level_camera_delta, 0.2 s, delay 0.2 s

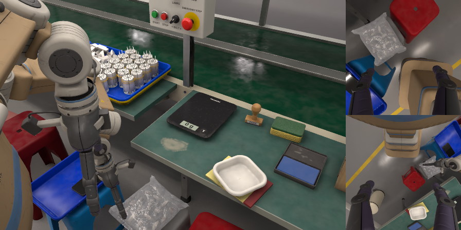R -144 405 361, 0 100 0, -16 0 99, 126, tips 0 -74 146, 0 74 147. L -188 808 613, 18 98 -3, 30 -8 -95, 126, tips 0 75 146, 0 -74 147. Camera 1387, -1 61 79, 100 2 0

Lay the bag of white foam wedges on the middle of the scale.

R499510500500500500500 L501510500500500500500t500501500i500501500
